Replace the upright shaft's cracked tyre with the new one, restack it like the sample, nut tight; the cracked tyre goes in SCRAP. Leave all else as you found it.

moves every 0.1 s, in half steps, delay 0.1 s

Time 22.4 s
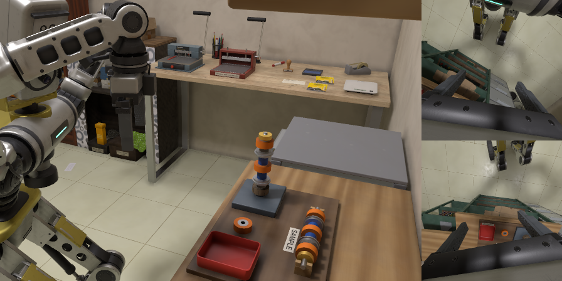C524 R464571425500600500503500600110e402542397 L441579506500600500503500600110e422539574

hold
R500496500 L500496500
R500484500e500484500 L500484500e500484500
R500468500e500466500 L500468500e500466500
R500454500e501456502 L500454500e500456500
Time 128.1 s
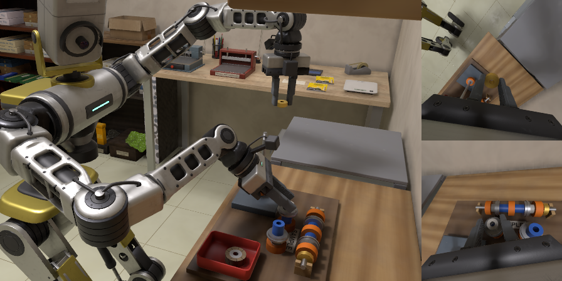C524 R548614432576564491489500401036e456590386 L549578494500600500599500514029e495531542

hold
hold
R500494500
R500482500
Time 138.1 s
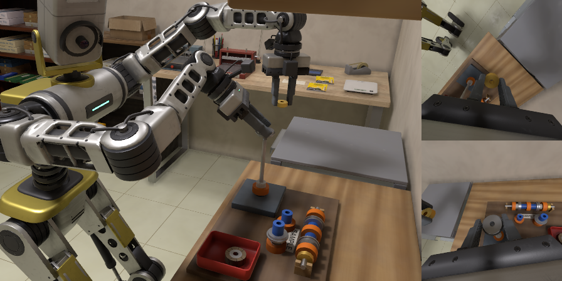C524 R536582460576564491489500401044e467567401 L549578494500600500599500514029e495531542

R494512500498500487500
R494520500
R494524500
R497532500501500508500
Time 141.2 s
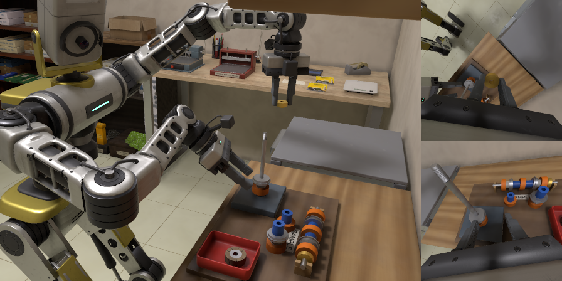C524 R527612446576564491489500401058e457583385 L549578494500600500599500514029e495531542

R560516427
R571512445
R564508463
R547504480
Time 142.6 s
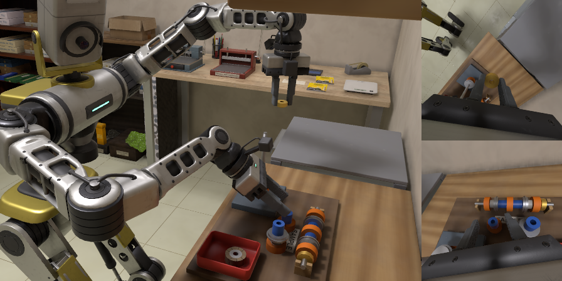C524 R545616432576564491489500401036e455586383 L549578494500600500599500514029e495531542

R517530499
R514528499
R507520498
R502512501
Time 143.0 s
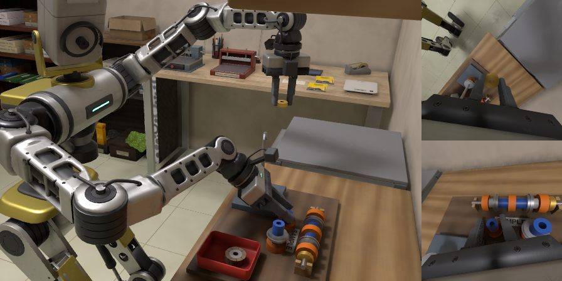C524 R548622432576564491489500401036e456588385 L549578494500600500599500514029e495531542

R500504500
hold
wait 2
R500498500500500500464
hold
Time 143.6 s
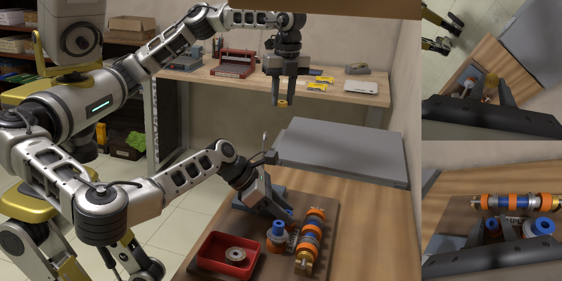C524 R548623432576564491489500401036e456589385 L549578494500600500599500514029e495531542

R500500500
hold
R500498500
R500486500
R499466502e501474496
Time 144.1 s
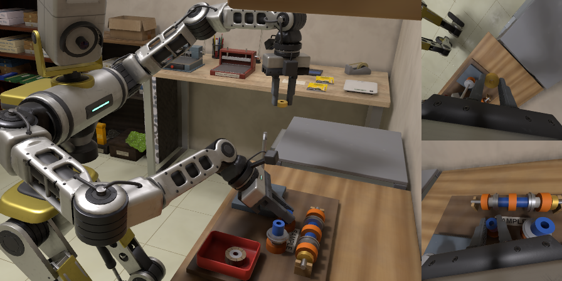C524 R548622432576564491489500401022e456588385 L549578494500600500599500514029e495531542

R498436506
R495412512
R493400518
R492394522
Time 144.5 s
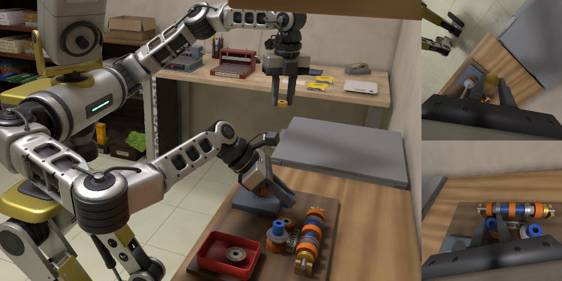C524 R547607434576564491489500401022e458579385 L549578494500600500599500514029e495531542

R491394526
R488396529
R484402539
R478412553
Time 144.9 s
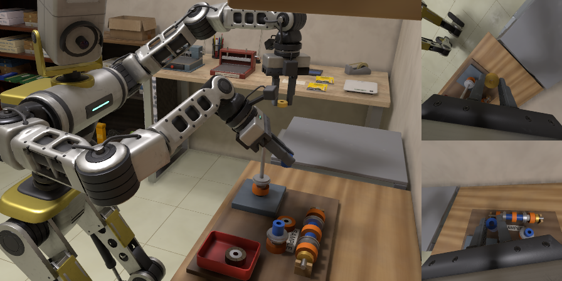C524 R545584440576564491489500401022e461567390 L549578494500600500599500514029e495531542

R470438572
R465470583e520466547
R471504570
R481526547
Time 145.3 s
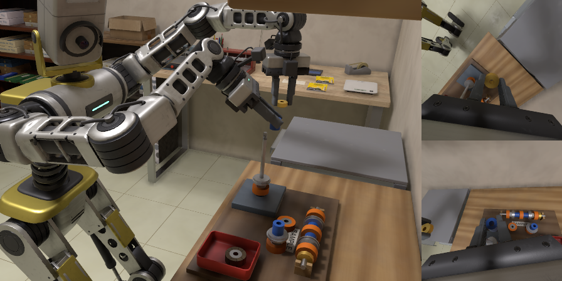C524 R538573455576564491489500401022e465560400 L549578495500600500599500514029e495531542

R492532522
R498526506
R500522500
R500518500
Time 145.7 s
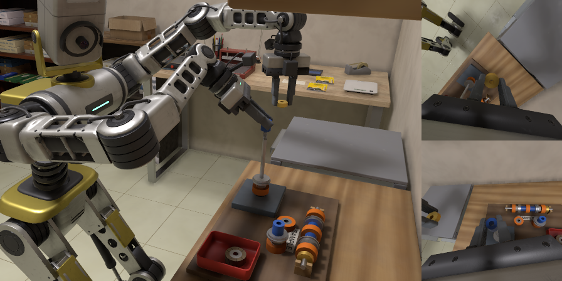C524 R536579460576564491489500401022e466563401 L549578494500600500599500514029e495531542

R500510500
hold
hold
R497506500500500497500
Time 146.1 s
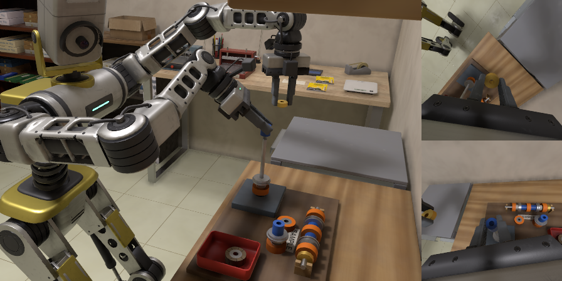C524 R536581460576564491489500401022e466564400 L549578494500600500599500514029e495531542

R494512500500500494500
R496518499
R497524500
R499534502500500506500
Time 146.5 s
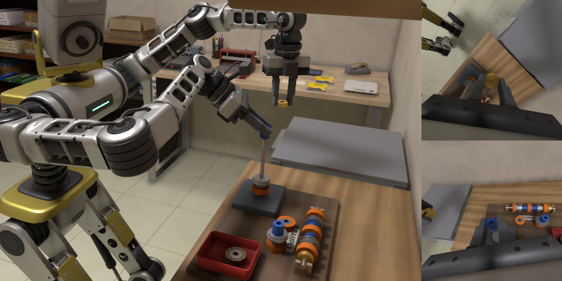C524 R536584460578562491489500401022e466566399 L549578494500600500599500514029e495531542

R500540500
R500550500500500506500
R501560498
R500564500
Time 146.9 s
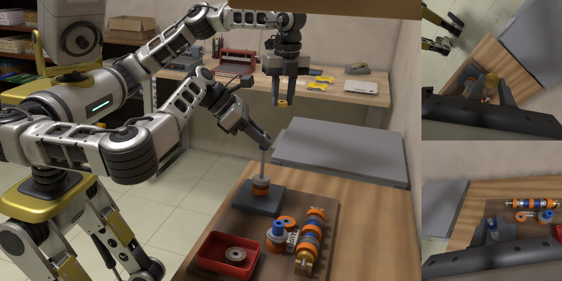C524 R536593460576564491489500401022e467571399 L549578494500600500599500514029e495531542

R500562500
R500556500
R500546500
R500532500
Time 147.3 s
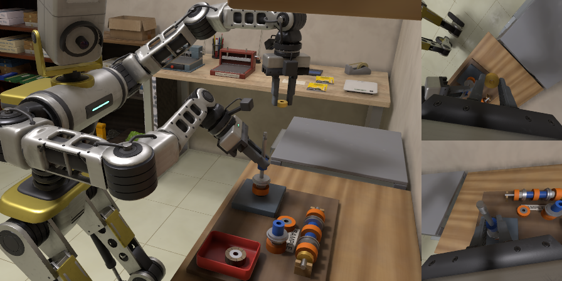C524 R536606460576565491489500401022e466578398 L549578494500600500599500514029e495531542

R500522500
R500510500
hold
hold
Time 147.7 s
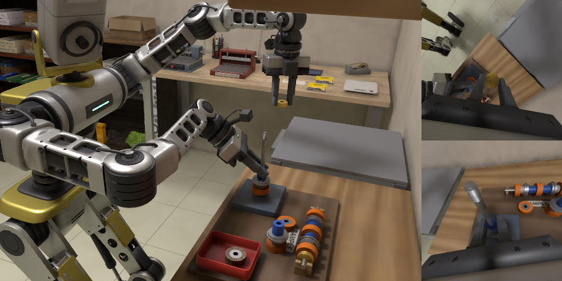C524 R537610460576564491489500401022e466579398 L549578494500600500599500514029e495531542

R500502500500500500532
hold
R500500500
hold
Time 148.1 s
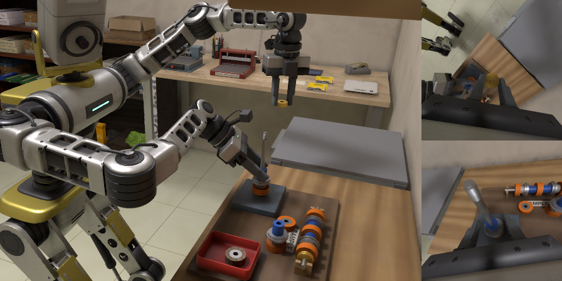C524 R537610460576565491489500401054e466580398 L549578494500600500599500514029e495531542

R493496499
R480490501
R461484496
R443482483e482484466
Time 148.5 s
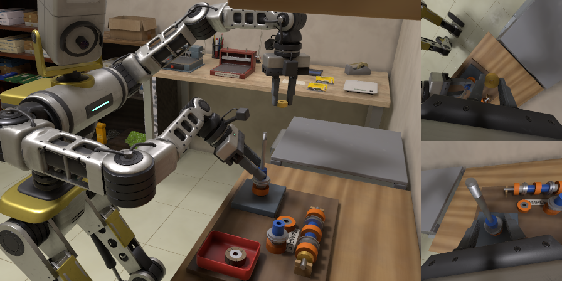C524 R532608459576564491489500401054e465579397 L549578494500600500599500514029e495531542

R450496457
R478520428
R511540414
R538544416
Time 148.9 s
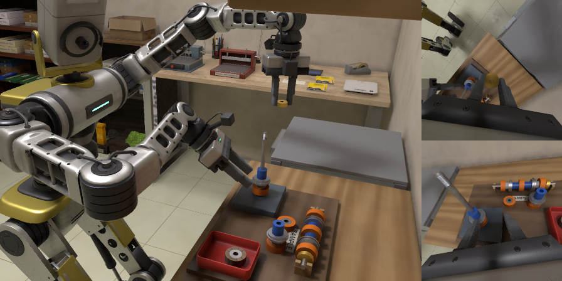C524 R527611446576564492489500401054e457580384 L549578494500600500599500514029e495531542

R557544431
R570540447
R565532464e505510507
R547520480e509502511
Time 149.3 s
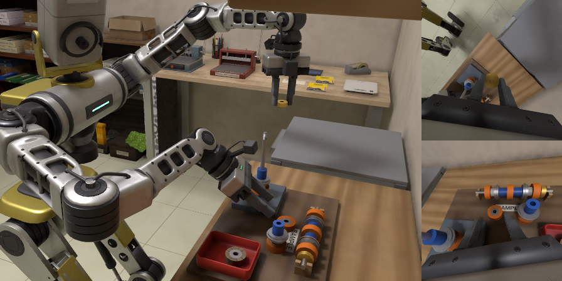C524 R540620434576565491489500401054e454584382 L549577494500600500599500514029e495531542

R526510491
hold
hold
R500500500
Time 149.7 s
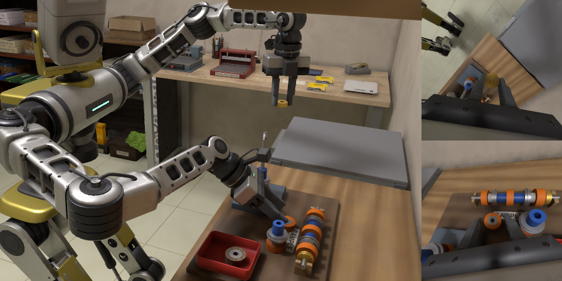C524 R544621432576565491489500401054e455584383 L549578494500600500599500514029e495531542

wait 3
R503504500
R508508499
R514516499
R518520497
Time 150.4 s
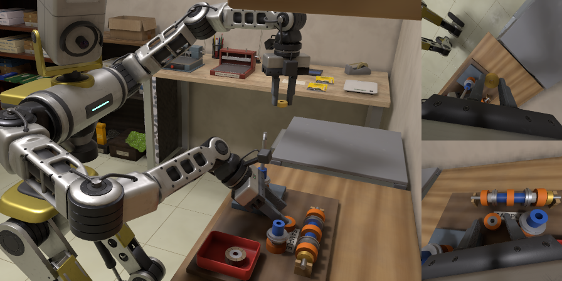C524 R545623432576565491489500401054e455585383 L549578494500600500599500514029e495531542

R514520499
R506518500
R502512501
hold
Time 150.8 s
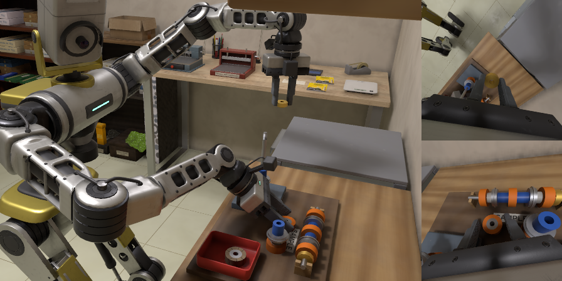C524 R547627432576565491489500401054e456587385 L549578494500600500599500514029e495531542

hold
hold
R498500499500500500460
R500500500500500500460
R500500500500500500460
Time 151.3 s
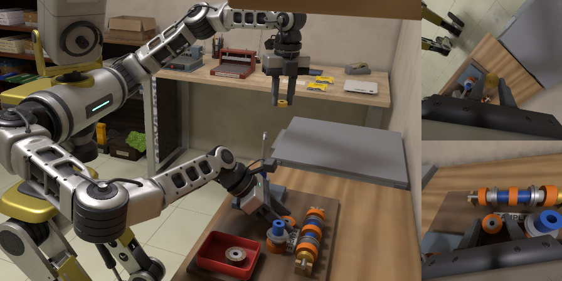C524 R547627432576565491489500401040e456587385 L549578494500600500599500514029e495531542

R500500500500500500490
R500492500500500500490
R500480500500500500490
R500458503
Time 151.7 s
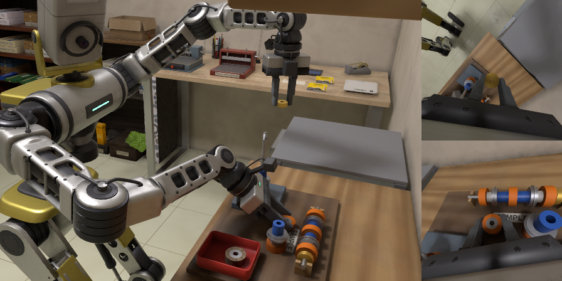C524 R547625432576564491489500401040e456586384 L549578494500600500599500514029e495531542

R498434506
R495414512e506450500
R494404516
R493402518
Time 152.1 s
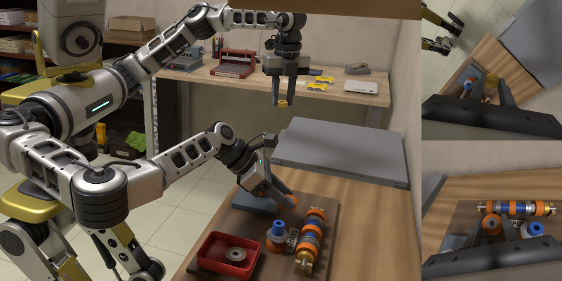C524 R547608434576564491489500401040e457577385 L549578494500600500599500514029e495531542

R493402518
R492402522
R491404526
R486410535
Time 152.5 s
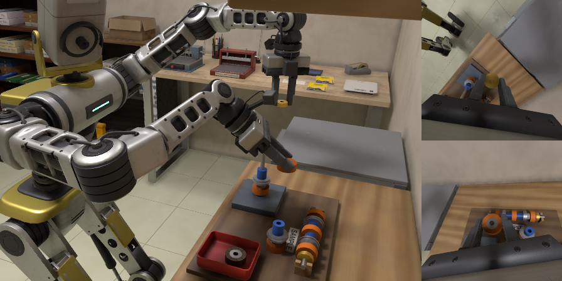C524 R545587439576565492489500401040e459567388 L549578494500600500599500514029e495531542

R481418547
R473438562
R467466578
R470496575
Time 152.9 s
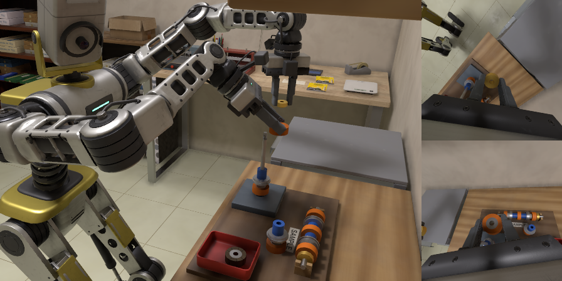C524 R539573452576565491489500401040e463558397 L549578494500600500599500514029e495531542

R478520553
R489530528
R495530512e501506498
R499524502
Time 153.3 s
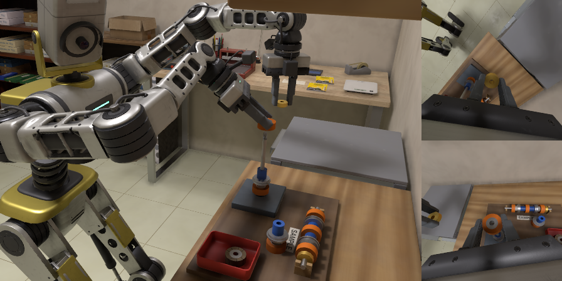C524 R536579460576564491489500401040e465559400 L549578494500600500599500514029e495531542

R498518499
R500514500
hold
hold
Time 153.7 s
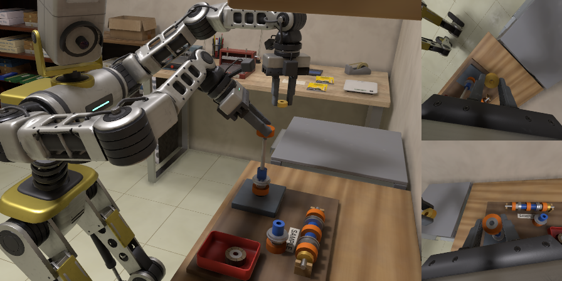C524 R536581460576565491489500401040e465560400 L549578494500600500599500514029e495531542

hold
R497506500500500494500
R494514500499500492500
R496520499500500494500
R497524500
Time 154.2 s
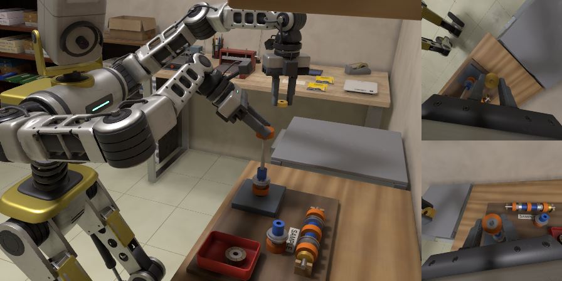C524 R536583460579561491489500401040e465562399 L549578494500600500599500514029e495531542

R497530500499500504500
R500540500501500508500
R500554500
R500562500500500503500
